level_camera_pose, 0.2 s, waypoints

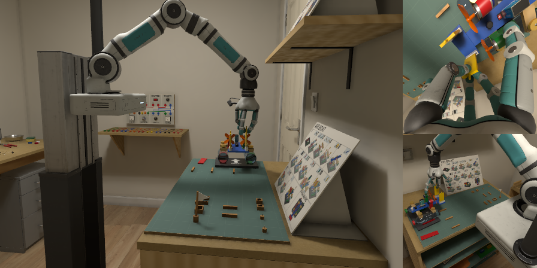R 206 179 1302, -1 100 -1, 100 1 -9, 2, tips 0 -9 146, 90 -29 145, 6 7 147, -6 7 147, -90 -30 145. Base. Camera 1245, 0 15 99, 100 -1 0
R552545576499600499600501491002t500500500i500500500m500500500r500500500l500500500 B500500500

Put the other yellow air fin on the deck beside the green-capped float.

R552546577499600499600501494000t500511493i499500500m492491493r510488491
